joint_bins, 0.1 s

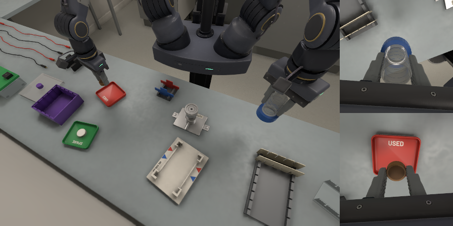R joints -9 22 -31 109 -11 45 9, 404 -342 97, 0 0 -100, -37 -93 0, 33. L joints -44 29 -59 98 5 62 126, 447 257 186, 0 0 -100, -66 -75 0, 40. Torso joints 527. Base. Camera 771 76 579, -50 -19 -85, -28 96 -6

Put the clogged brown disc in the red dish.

129 129 128 130 128 126 128 62 128 128 128 128 128 128 128 79 128 128 128 128
